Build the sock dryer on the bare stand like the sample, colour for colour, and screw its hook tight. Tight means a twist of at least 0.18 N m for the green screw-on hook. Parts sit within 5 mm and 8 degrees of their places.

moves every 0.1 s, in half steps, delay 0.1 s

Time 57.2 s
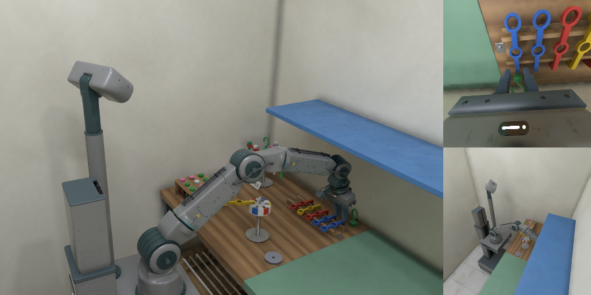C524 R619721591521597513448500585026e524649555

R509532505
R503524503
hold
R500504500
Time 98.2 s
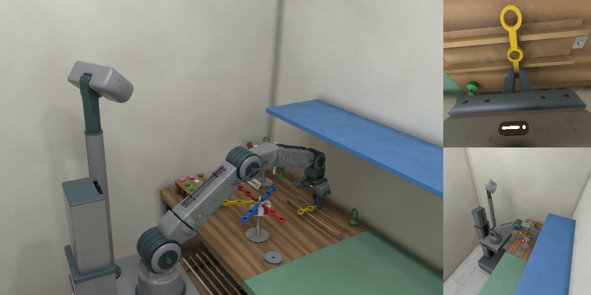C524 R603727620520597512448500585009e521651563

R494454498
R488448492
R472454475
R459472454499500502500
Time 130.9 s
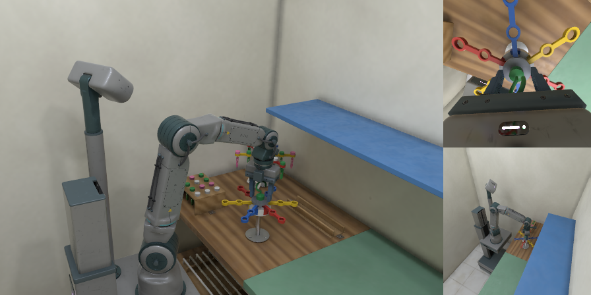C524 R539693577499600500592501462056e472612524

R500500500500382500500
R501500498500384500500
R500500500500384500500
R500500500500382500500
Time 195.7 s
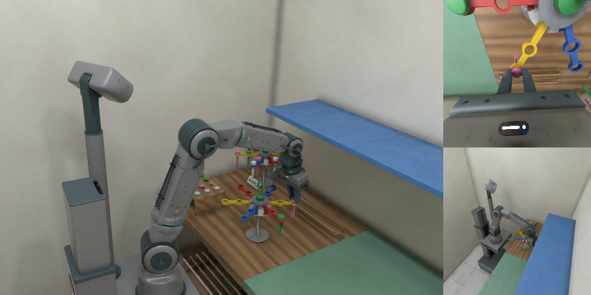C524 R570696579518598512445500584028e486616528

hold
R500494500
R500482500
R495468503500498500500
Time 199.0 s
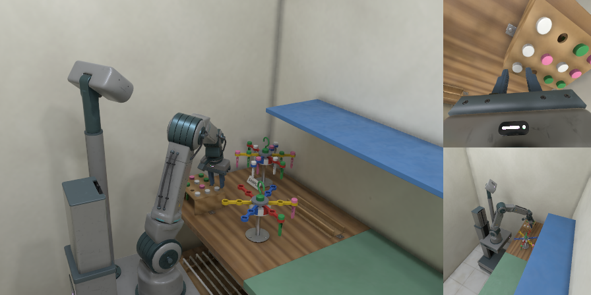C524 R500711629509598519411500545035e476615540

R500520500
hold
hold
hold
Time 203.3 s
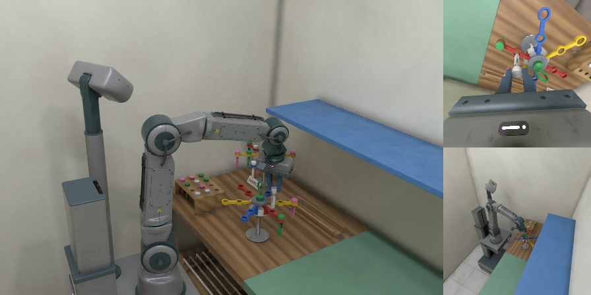C524 R548675562509598519411500545021e460611521

R498518501
R498528501
R499536502
R502548501
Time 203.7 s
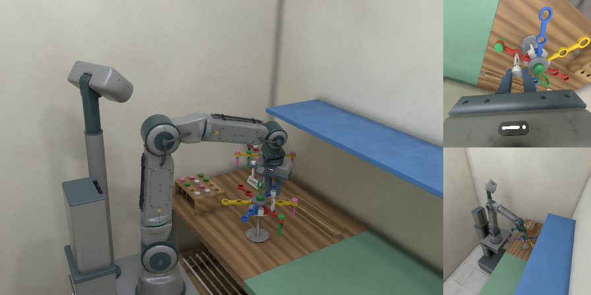C524 R548680562510598519411500545021e460611521

R500558500
R500560500
R500556500
R502542501
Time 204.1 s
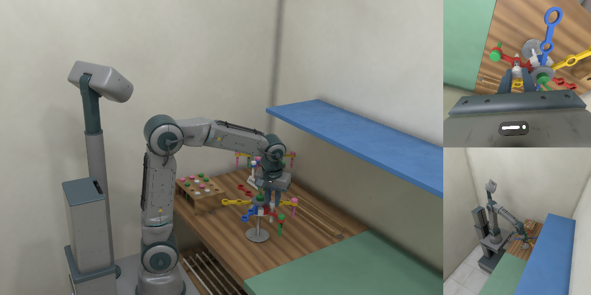C524 R548691562510598519411500545021e462611521

R500526500
R500512500
hold
hold
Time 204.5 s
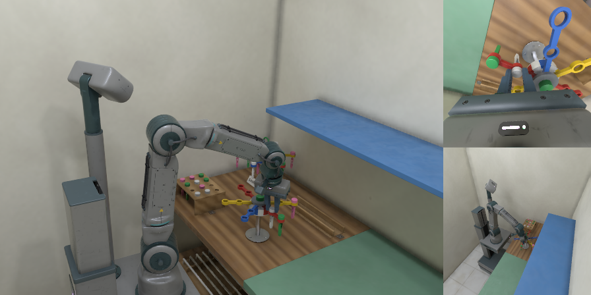C524 R548696562510598519411500545021e464611522

hold
R500498500500500500514
hold
hold
hold
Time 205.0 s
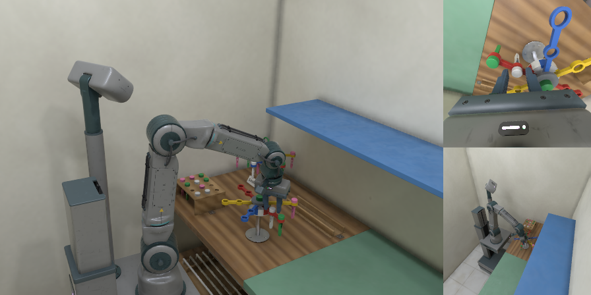C524 R548696562510598519411500545035e464611522

R501494498
R501480498
R498456499
R495428503
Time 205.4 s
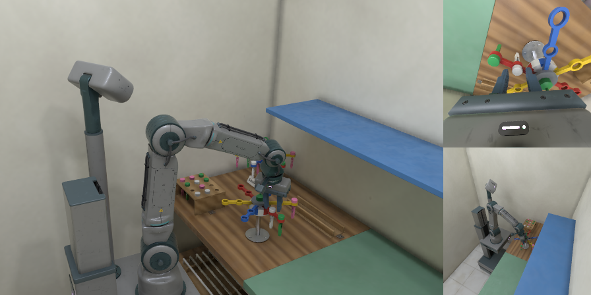C524 R548693562510598519411500545035e463611522

R487408509
R473400519498500501500
R454412536
R433434555497500503500
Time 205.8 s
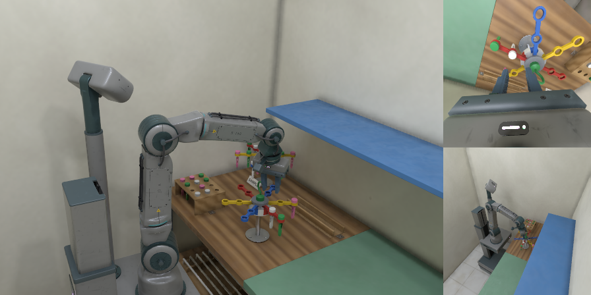C524 R545675565510598518411500545035e458611521

R420462566497500503500
R412484571
R410504571498500501500e464502502
R412520571497500503500
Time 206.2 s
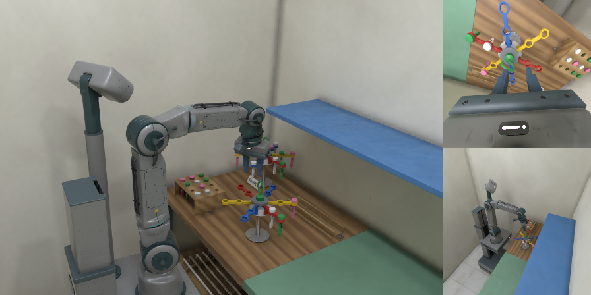C524 R528668578508598516411500545035e451611520

R416534571497500503500
R417544569
R417550567498500501500
R420556566498500501500
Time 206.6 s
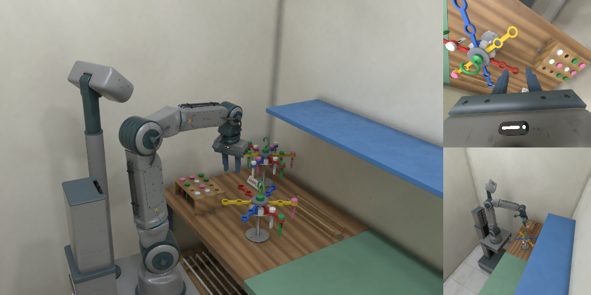C524 R511675592507599514411500545035e446611520

R424560565497500503500
R425564563
R425564561498500501500
R426568559498500501500
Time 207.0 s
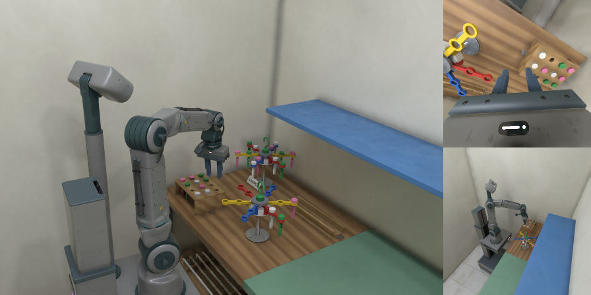C524 R495688605506599511411500545035e450611522

R433570557499500504500
R444574548499500504500
R460566534
R480550517
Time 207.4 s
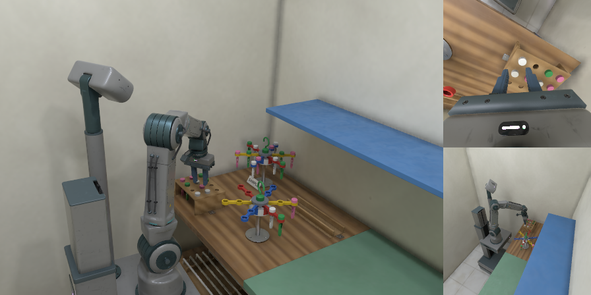C524 R482702616505599509411500545035e461611529

R494530505
R500512500
hold
R500500500
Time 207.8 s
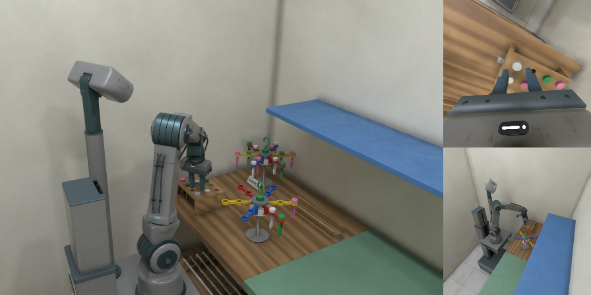C524 R481708617505599510411500545035e465612532

hold
R502504501
R500510500
R500520500
R500530500
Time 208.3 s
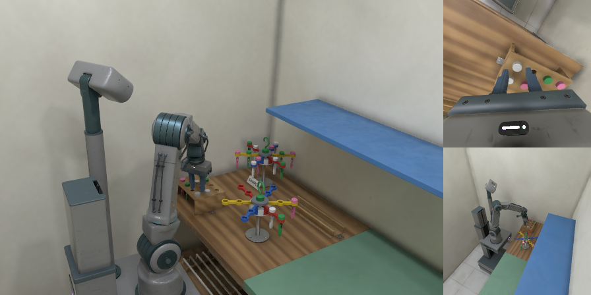C524 R481709617505599510411500545035e466612533

R502532501
R500524500
R500514500
hold
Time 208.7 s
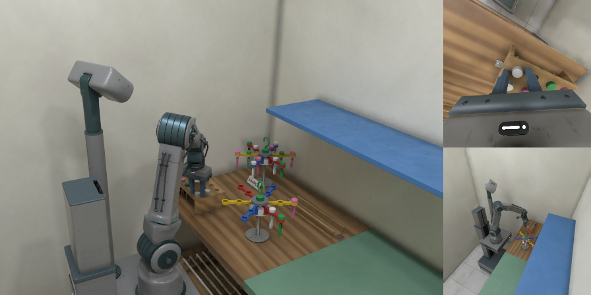C524 R481714617505599509411500545035e469613535

hold
hold
R498500499500500500465
hold
R500500500
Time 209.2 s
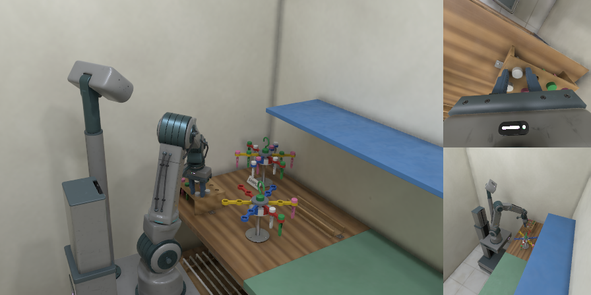C524 R481715617505599510411500545031e469613535

hold
hold
hold
R500488500
R500472500
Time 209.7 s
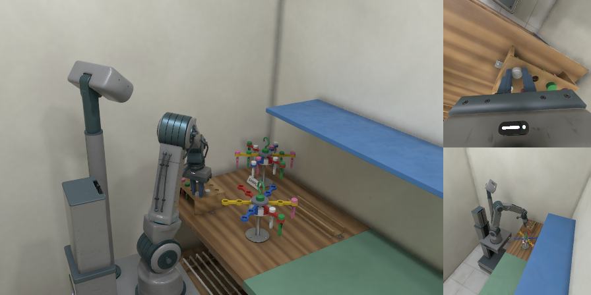C524 R481715617505599509411500545021e469613535

R499446498
R499424498
R501408498
R504404495
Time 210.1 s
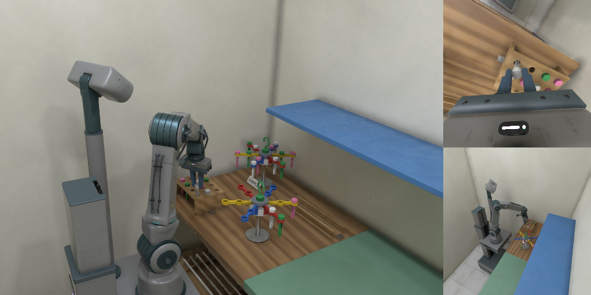C524 R481703617505599510411500545021e464612532

R513412479
R525424458
R542440436
R551452421
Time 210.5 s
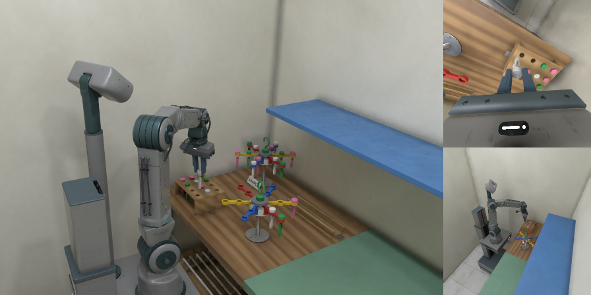C524 R484686612505599510411500545021e454611525

R555460414
R558464413e445508475
R558468411
R559472409498500499500
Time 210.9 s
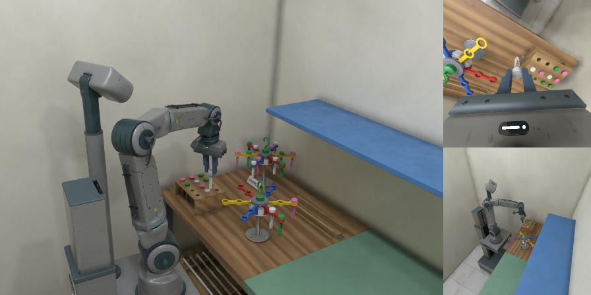C524 R496678594504599510411499545021e442612518

R559476409
R561480408
R561486408
R561490408
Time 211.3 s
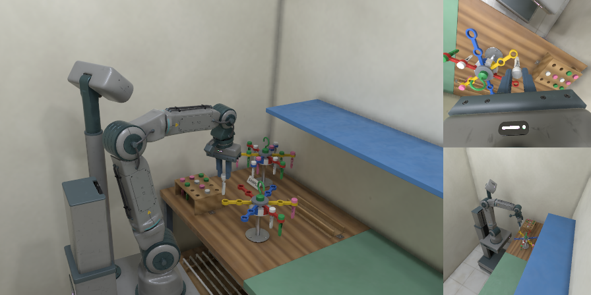C524 R507673576504599510411499545021e436613515

R561494408
R559498409
R552504419
R540510437498500499500
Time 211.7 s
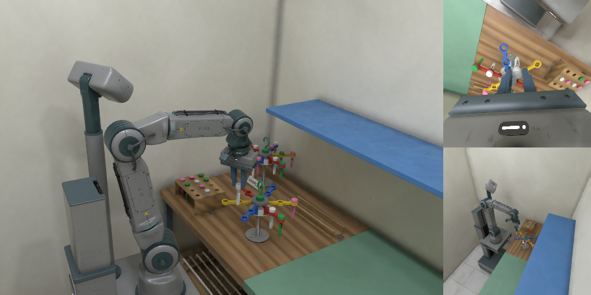C524 R519672557504599510411499545021e436613514

R524518461
R512524483
R506516495
R502506501
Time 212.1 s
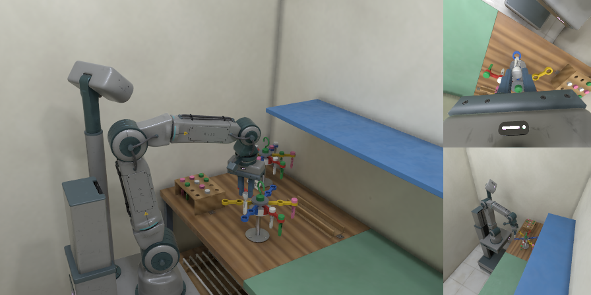C524 R524676550504599510411500545021e438613515

R500500500
hold
R500502500
R499508502501500498500
R499518502
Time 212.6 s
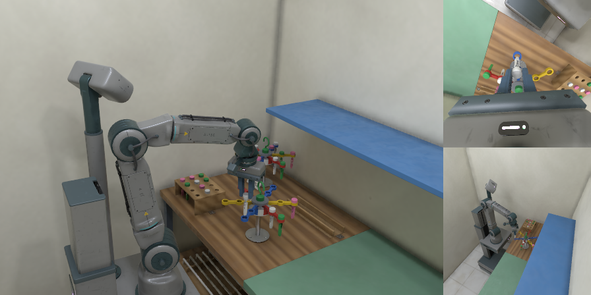C524 R524676550505599510411500545021e438613515

R499526502
R500536500
R500548500
R500558500
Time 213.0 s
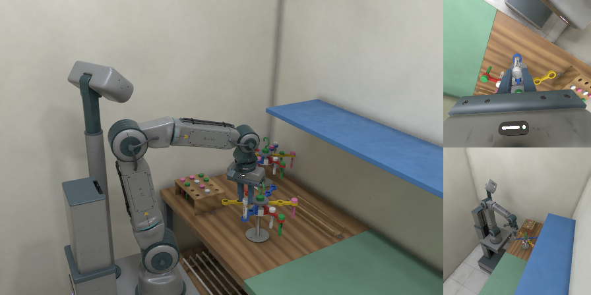C524 R524682551505599510411500545021e438613515

R502560501
R502554501
R500540500
R500526500
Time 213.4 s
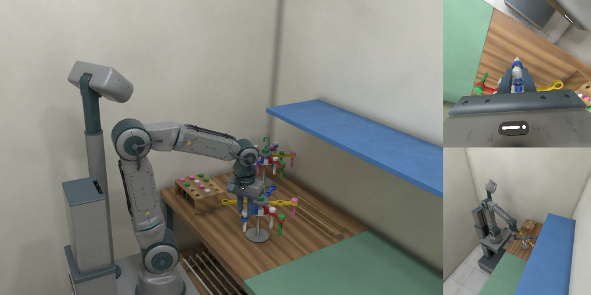C524 R524694551505599510411500545021e441612515

R500512500
R500504500
hold
hold
R500500500500500500514
